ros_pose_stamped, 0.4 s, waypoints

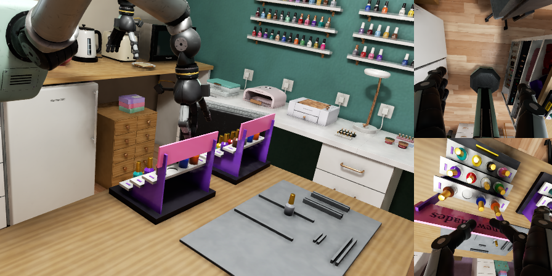R 294 -547 1066, 9 -15 -98, 93 38 3, 23, tips 0 -21 145, 23 95 135, 0 19 147, -23 101 130. L 585 79 1158, 0 0 -100, 0 -100 0, 126, tips 0 76 145, 23 -74 147, 0 -74 147, -23 -74 147. Base. Camera -437 -1116 1397, 77 54 -34, 61 -78 14
right_pose: {position: {x: 0.2939, y: -0.5467, z: 1.0662}, orientation: {x: 0.556, y: 0.826, z: -0.037, w: 0.080}}
right_gripper: {position: 0.0230}
right_thumb: {thumb_x: 0.0000, thumb_y: -0.0213, thumb_z: 0.1451}
right_index: {index_x: 0.0230, index_y: 0.0955, index_z: 0.1352}
right_middle: {middle_x: 0.0000, middle_y: 0.0194, middle_z: 0.1466}
right_ring: {ring_x: -0.0230, ring_y: 0.1013, ring_z: 0.1301}
left_pose: {position: {x: 0.5845, y: 0.0792, z: 1.1581}, orientation: {x: -1.000, y: 0.000, z: 0.001, w: 0.001}}
left_gripper: {position: 0.1261}
left_thumb: {thumb_x: 0.0000, thumb_y: 0.0757, thumb_z: 0.1449}
left_index: {index_x: 0.0230, index_y: -0.0740, index_z: 0.1466}
left_middle: {middle_x: 0.0000, middle_y: -0.0740, middle_z: 0.1466}
left_ring: {ring_x: -0.0230, ring_y: -0.0740, ring_z: 0.1466}
base: {forward: 0.0000, left: 0.0000, turn_left: 0.000}

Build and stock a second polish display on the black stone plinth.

right_pose: {position: {x: 0.3481, y: -0.6266, z: 1.0898}, orientation: {x: 0.545, y: 0.834, z: -0.039, w: 0.075}}
right_thumb: {thumb_x: 0.0000, thumb_y: -0.0222, thumb_z: 0.1451}
right_index: {index_x: 0.0230, index_y: 0.0997, index_z: 0.1312}
right_middle: {middle_x: 0.0000, middle_y: 0.0201, middle_z: 0.1466}
right_ring: {ring_x: -0.0230, ring_y: 0.1014, ring_z: 0.1300}
left_pose: {position: {x: 0.5852, y: 0.0786, z: 1.1578}, orientation: {x: -1.000, y: 0.000, z: 0.001, w: 0.001}}
base: {forward: 0.0001, left: 0.0000, turn_left: 0.000}
